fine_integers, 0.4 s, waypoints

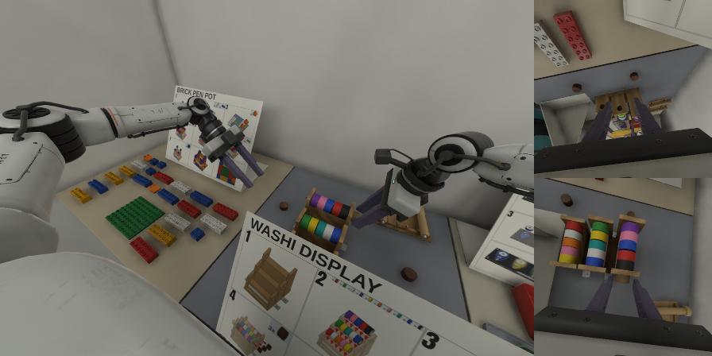R 548 -19 119, 11 31 -95, 99 -2 10, 46. L 501 302 154, 5 -69 -72, 100 -2 9, 50. Base. Camera 144 44 514, 67 39 -63, 51 -86 0
54758,-1878,11865,-21001,-20916,-4443,4553,50079,30215,15427,17909,17014,-6328,4955,0,0,0

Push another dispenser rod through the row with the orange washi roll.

58606,-4416,13795,-17960,-25830,-4779,3953,50068,30179,15438,17911,17012,-6324,4955,5,-5,1
